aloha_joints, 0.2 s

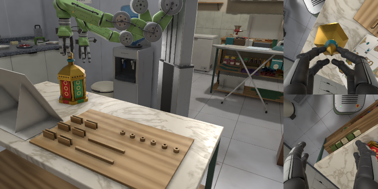R joints 13 -24 80 61 109 160 6, 451 -285 1000, 0 0 -100, 0 100 0, 126, tips 18 -74 147, 18 74 147, -18 74 147, -18 -74 147. L joints -22 31 65 14 124 142 33, 593 -6 1091, 0 1 -100, 39 92 1, 25, tips 19 22 146, 18 -19 146, -18 -10 144, -18 10 144. Torso joints 778. Base. Camera 729 1246 1315, -40 -84 -35, -91 42 3
[-0.381, 0.543, 1.129, 0.251, 2.164, 2.482, 0.579, 0.20, 0.019, 0.022, 0.146, 0.018, -0.019, 0.146, -0.018, -0.010, 0.144, -0.018, 0.010, 0.144, 0.231, -0.419, 1.395, 1.068, 1.909, 2.794, 0.107, 1.00, 0.018, -0.074, 0.147, 0.018, 0.074, 0.147, -0.018, 0.074, 0.147, -0.018, -0.074, 0.147, 0.778, 0.000, 0.000, 0.000]

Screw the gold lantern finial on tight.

[-0.397, 0.526, 1.149, 0.253, 2.161, 2.488, 0.054, 0.08, 0.019, 0.015, 0.144, 0.018, -0.010, 0.143, -0.018, -0.010, 0.144, -0.018, 0.010, 0.143, 0.231, -0.421, 1.401, 1.064, 1.906, 2.797, 0.104, 1.00, 0.018, -0.074, 0.147, 0.018, 0.074, 0.147, -0.018, 0.074, 0.147, -0.018, -0.074, 0.147, 0.776, 0.000, 0.000, 0.000]
